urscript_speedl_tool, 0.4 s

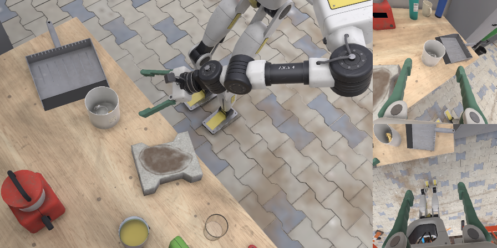R -135 826 1034, 0 100 0, -64 0 77, 124. L -33 1071 645, -80 59 10, -1 -18 98, 124. Camera 1254, 8 89 45, 100 -9 0

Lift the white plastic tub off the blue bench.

speedl(in_tool([0.000, 0.000, 0.000, 0.00, 0.00, 0.00]), a=5) # right
rq_move(0) # right
speedl(in_tool([-0.074, -0.020, 0.151, 0.04, 0.47, 0.38]), a=5) # left
rq_move(0) # left
